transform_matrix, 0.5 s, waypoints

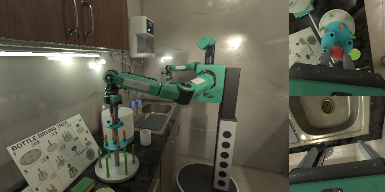R 477 -449 289, 0 0 -100, -1 -100 0, 110. L 538 748 316, 0 0 -100, -86 51 0, 30. Base. Camera 120 1424 609, 33 -91 -23, -94 -34 -2
right matrix: 1.000 -0.012 0.000 0.477 -0.012 -1.000 0.004 -0.449 0.000 -0.004 -1.000 0.289; gripper: 0.110
left matrix: -0.514 -0.858 0.002 0.538 -0.858 0.514 0.002 0.748 -0.002 -0.001 -1.000 0.316; gripper: 0.030
base: 0.000 0.000 0.000

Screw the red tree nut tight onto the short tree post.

right matrix: 1.000 -0.012 0.001 0.476 -0.012 -1.000 0.005 -0.449 0.001 -0.005 -1.000 0.289
left matrix: -0.752 -0.659 0.001 0.538 -0.659 0.752 0.001 0.748 -0.002 0.000 -1.000 0.315; gripper: 0.000
